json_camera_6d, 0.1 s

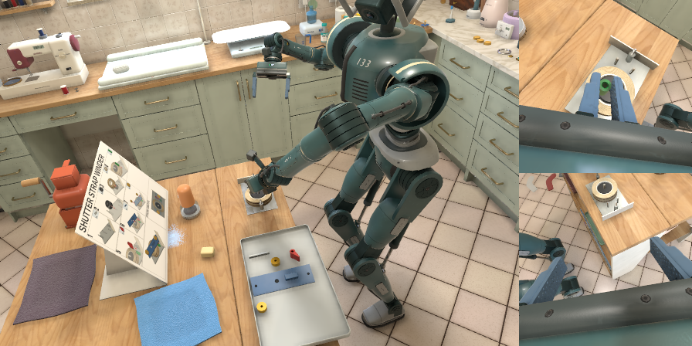R 41 -292 1433, -7 99 -14, -99 -6 10, 110. L -17 33 1252, -34 15 93, 83 -41 37, 15. Base. Camera 880, -13 -78 -61
{"right": {"position": [0.041, -0.292, 1.433], "rotation": [-0.091, -0.147, -0.985, -0.993, -0.057, 0.100], "gripper": 0.110}, "left": {"position": [-0.017, 0.033, 1.252], "rotation": [-0.433, -0.901, -0.018, 0.834, -0.408, 0.372], "gripper": 0.015}, "base": [0.000, 0.000, 0.000]}

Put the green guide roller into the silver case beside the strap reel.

{"right": {"position": [0.040, -0.292, 1.433], "rotation": [-0.091, -0.147, -0.985, -0.993, -0.057, 0.100], "gripper": 0.110}, "left": {"position": [-0.012, 0.012, 1.292], "rotation": [-0.331, -0.944, 0.020, 0.921, -0.318, 0.224], "gripper": 0.008}, "base": [0.000, 0.000, 0.000]}
